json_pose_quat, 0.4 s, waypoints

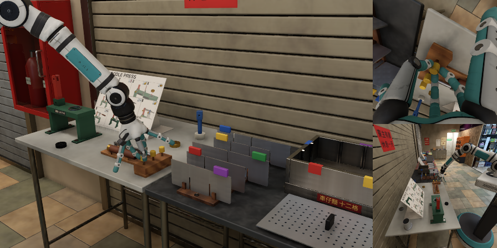R 750 85 74, 27 10 -96, -35 94 0, 19, tips 0 -18 147, 111 -36 131, 10 14 148, -10 14 148, -112 -37 129. Base. Camera 892 -1190 615, 2 95 -31, 100 -2 -2
{"arm": {"position": [0.750, 0.085, 0.074], "rotation": [0.145, -0.175, 0.973, 0.028], "gripper": 0.019, "thumb": [0.000, -0.018, 0.147], "index": [0.111, -0.036, 0.131], "middle": [0.010, 0.014, 0.148], "ring": [-0.010, 0.014, 0.148], "little": [-0.112, -0.037, 0.129]}, "base": [0.000, 0.000, 0.000]}

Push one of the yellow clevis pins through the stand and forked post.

{"arm": {"position": [0.751, 0.085, 0.085], "rotation": [0.143, -0.175, 0.974, 0.022], "gripper": 0.001, "thumb": [0.000, 0.007, 0.130], "index": [0.102, -0.033, 0.138], "middle": [-0.003, -0.004, 0.133], "ring": [0.003, -0.003, 0.133], "little": [-0.104, -0.034, 0.136]}}
